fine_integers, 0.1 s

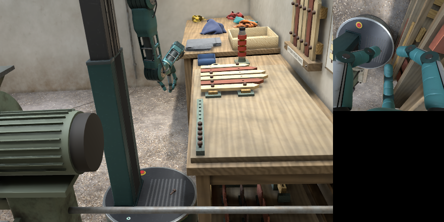R 122 302 758, 1 0 -100, 98 -22 1, 35, tips 0 -26 153, 22 13 152, -22 13 153. Base. Camera 347 -1400 1401, -13 90 -42, 99 11 -9
12152,30190,75787,24488,19542,124,3450,0,-2571,15271,2179,1258,15227,-2233,1289,15261,0,0,0

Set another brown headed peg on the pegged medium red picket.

10611,27361,71789,22056,22258,246,3462,0,-2580,15270,2161,1313,15222,-2198,1313,15262,26,0,0
